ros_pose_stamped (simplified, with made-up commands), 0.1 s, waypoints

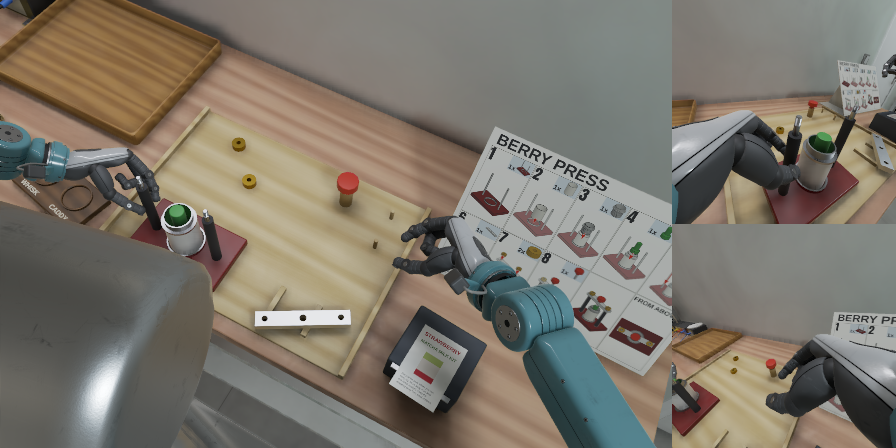R 468 -101 225, -15 73 -67, 98 19 0, 15, tips 15 25 125, 15 68 126, 7 44 74. L 392 331 103, -10 -75 -66, -99 15 -3, 8, tips 16 -31 124, 16 -64 126, 7 -45 63. Camera 50 -179 960, 47 21 -86, 49 -87 5
right_pose: {position: {x: 0.4679, y: -0.1013, z: 0.2248}, orientation: {x: -0.579, y: -0.705, z: -0.260, w: 0.316}}
right_gripper: {position: 0.0155}
right_thumb: {thumb_x: 0.0150, thumb_y: 0.0254, thumb_z: 0.1248}
right_index: {index_x: 0.0153, index_y: 0.0681, index_z: 0.1258}
right_middle: {middle_x: 0.0065, middle_y: 0.0437, middle_z: 0.0741}
left_pose: {position: {x: 0.3921, y: 0.3313, z: 0.1028}, orientation: {x: 0.587, y: -0.696, z: 0.280, w: 0.305}}
left_gripper: {position: 0.0081}
left_thumb: {thumb_x: 0.0160, thumb_y: -0.0315, thumb_z: 0.1242}
left_index: {index_x: 0.0159, index_y: -0.0638, index_z: 0.1255}
left_middle: {middle_x: 0.0068, middle_y: -0.0453, middle_z: 0.0628}

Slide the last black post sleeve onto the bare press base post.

right_pose: {position: {x: 0.4682, y: -0.1013, z: 0.2246}, orientation: {x: -0.583, y: -0.702, z: -0.262, w: 0.315}}
right_gripper: {position: 0.0160}
right_thumb: {thumb_x: 0.0149, thumb_y: 0.0256, thumb_z: 0.1248}
right_index: {index_x: 0.0151, index_y: 0.0681, index_z: 0.1258}
right_middle: {middle_x: 0.0057, middle_y: 0.0439, middle_z: 0.0744}
left_pose: {position: {x: 0.3922, y: 0.3311, z: 0.1020}, orientation: {x: 0.589, y: -0.693, z: 0.277, w: 0.310}}
left_gripper: {position: 0.0159}
left_thumb: {thumb_x: 0.0161, thumb_y: -0.0262, thumb_z: 0.1243}
left_index: {index_x: 0.0159, index_y: -0.0691, index_z: 0.1256}
left_middle: {middle_x: 0.0068, middle_y: -0.0443, middle_z: 0.0678}
